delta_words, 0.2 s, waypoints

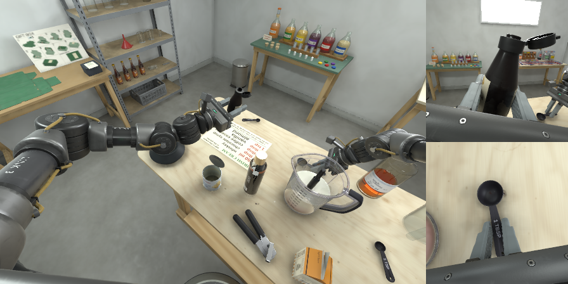R 445 675 448, -40 88 24, 54 1 84, 17. L 89 394 524, 81 -2 59, 58 20 -79, 40. Base. Head 5 49. Camera 694, 0 75 66, 100 0 0

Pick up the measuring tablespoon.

R up 3 close 4 L right 3 near 3 tipnear 1 close 8 B500500500
